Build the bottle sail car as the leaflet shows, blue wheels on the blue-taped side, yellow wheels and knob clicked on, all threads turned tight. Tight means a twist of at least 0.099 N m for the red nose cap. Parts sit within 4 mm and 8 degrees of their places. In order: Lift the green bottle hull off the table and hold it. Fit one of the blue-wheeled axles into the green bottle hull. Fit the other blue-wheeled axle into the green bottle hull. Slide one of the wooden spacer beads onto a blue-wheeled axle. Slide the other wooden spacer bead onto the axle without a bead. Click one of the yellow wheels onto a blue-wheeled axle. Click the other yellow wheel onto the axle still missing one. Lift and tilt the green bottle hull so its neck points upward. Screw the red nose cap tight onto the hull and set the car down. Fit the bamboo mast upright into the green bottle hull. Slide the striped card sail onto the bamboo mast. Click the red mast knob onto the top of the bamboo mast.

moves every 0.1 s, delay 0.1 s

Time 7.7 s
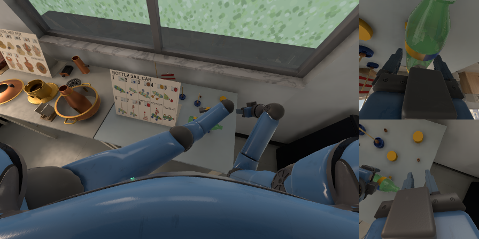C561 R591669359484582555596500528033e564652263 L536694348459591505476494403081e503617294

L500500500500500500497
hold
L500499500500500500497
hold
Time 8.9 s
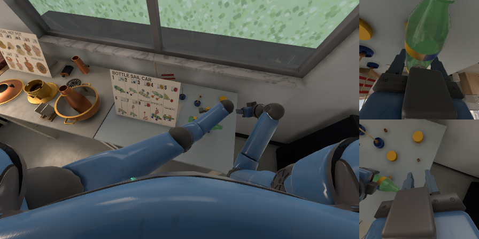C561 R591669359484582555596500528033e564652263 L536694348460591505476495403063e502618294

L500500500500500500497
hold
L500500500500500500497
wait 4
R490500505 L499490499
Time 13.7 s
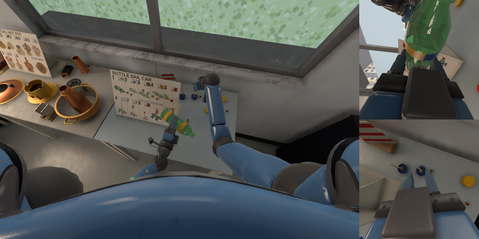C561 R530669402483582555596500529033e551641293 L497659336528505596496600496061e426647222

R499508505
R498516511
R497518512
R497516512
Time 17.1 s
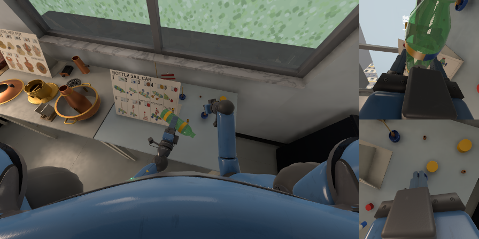C561 R543674366483581556596500529003e556653258 L497659337528505596496600496061e426647222

hold
R500500500
hold
R500501500
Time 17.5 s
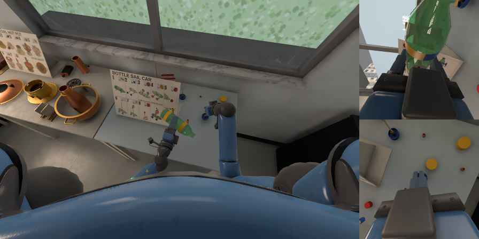C561 R544674365483581556596500529003e557653256 L497659336528505596496600496061e426647222

R500507500
R500513500
R500513500
R500510500500500500523
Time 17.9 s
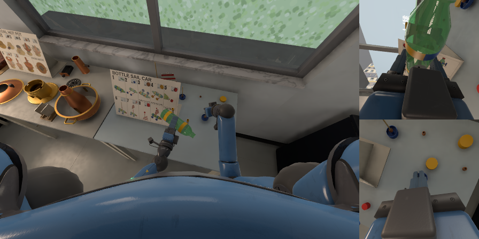C561 R544677365483581556596500529003e557653255 L497659336528505596496600496061e426647222

hold
hold
hold
R500500501
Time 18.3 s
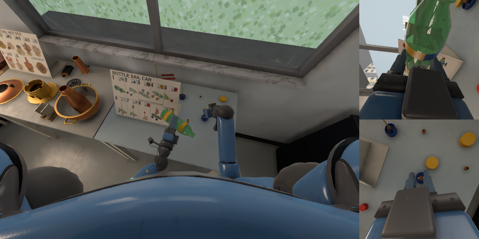C561 R544679365483581556596500529026e557653255 L497659337528505596496600496061e426647222

hold
hold
hold
R502491494
R503482488500500500505
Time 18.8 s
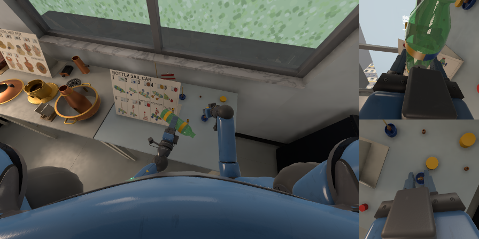C561 R544679365483581556596500529026e557653255 L497659336528505596496600496061e426647222

R501475489500498500500
R496472496500496500500
R486474513500492500500
R476479529499488500500
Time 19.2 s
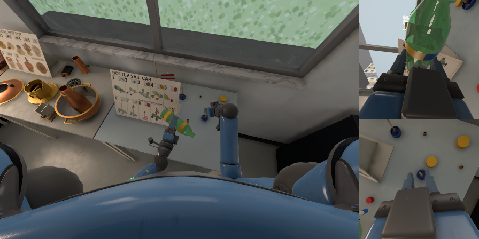C561 R544669361482581556595500532031e557653255 L497659337528505596496600496061e426647222

R471486539499487500500
R469493542500488500500 L500500501
R468497541500488500500
R468499541500488500500
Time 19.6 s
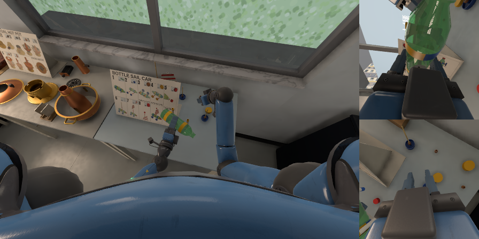C561 R532663376472581551588500548031e555650274 L497659336528505596496600495061e426647222

R469503540500488500500
R471507538500488500500
R475509534500489500500
R480511527500491500500
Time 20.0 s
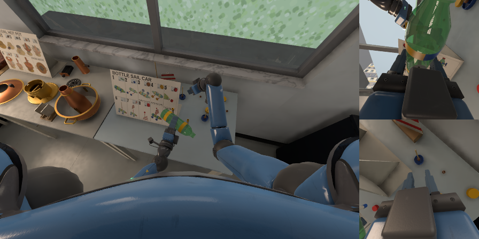C561 R518664394463582544577500564031e551642293 L497659337528505596496600496061e427647222

R485510519500493500500
R490509513500495500500
R495505506500497500500
R499501502
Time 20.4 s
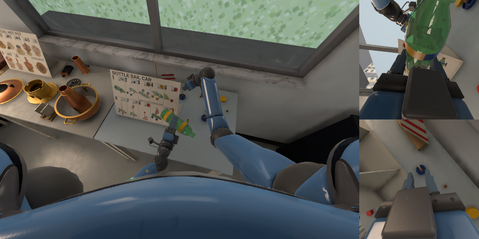C561 R511669403459582539569501572031e548635302 L497659336528505596496600495061e427647222

hold
hold
R496508504
R492516508
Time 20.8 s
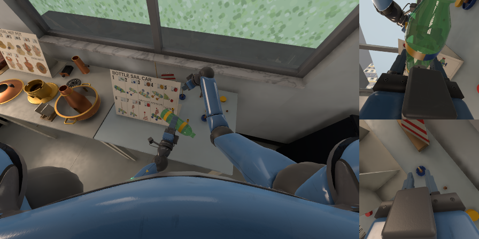C561 R510669404458582539569500573031e548635303 L497659337528505596496600496061e426647222

R491518509
R491516508501500500500
R492515507
R494512506
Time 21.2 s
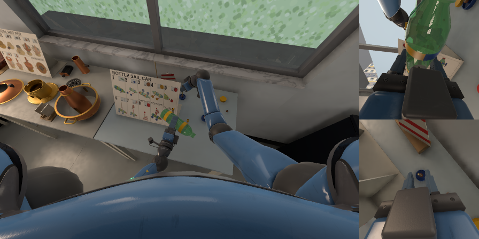C561 R506677407458582539569500573031e546633305 L497659336528505596496600495061e427647222

R497506503
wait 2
R501499500500500500468
hold
R500500500
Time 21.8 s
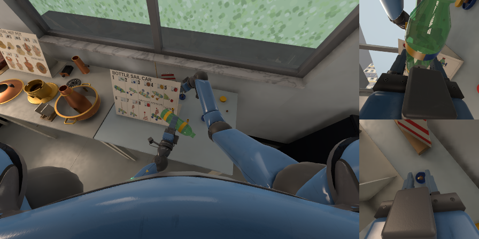C561 R505679409458582540569500573031e545631307 L497659337528505596496600496061e427647222

hold
hold
hold
hold
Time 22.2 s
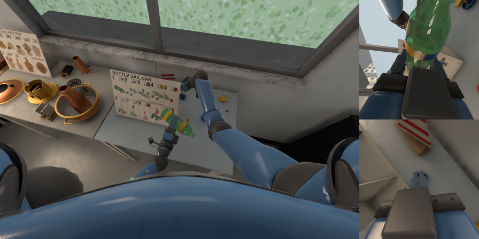C561 R505679409458582540569500573004e545631307 L497659337528505596496600496061e427647222

hold
R501493497
R504485492
R512485482
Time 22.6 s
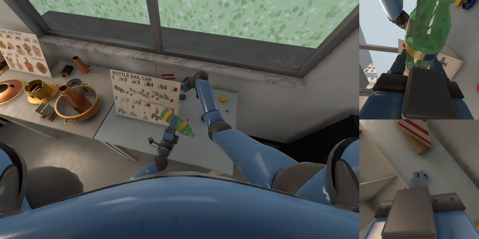C561 R505678408458582540569500573004e546632307 L497659337528505596496600496061e426647222

R520492469
R524497461
R526499459
R524500463
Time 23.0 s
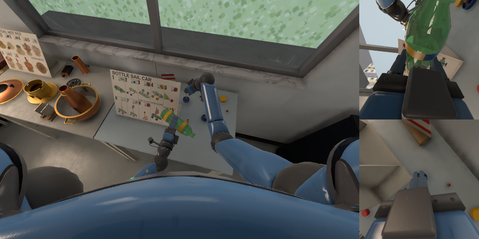C561 R513674397458582540569500573004e550640296 L497659337528505596496600496061e427647222

R519500469
R514500476
R510500484
R506500492
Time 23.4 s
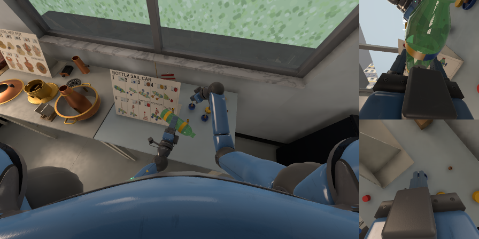C561 R522674383458582540569500573004e554647283 L497659337528505596496600496061e426647222

hold
hold
hold
R499507500501500501500
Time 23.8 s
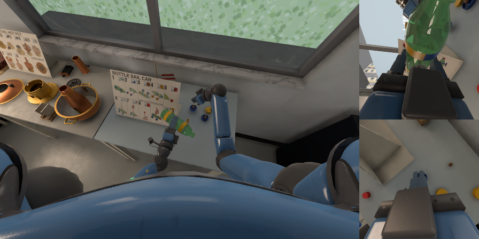C561 R524674381458582540569500573004e554647281 L497659337528505596496600496061e426647222

R499513500
R500513499
R500509500501500500522
R500505500
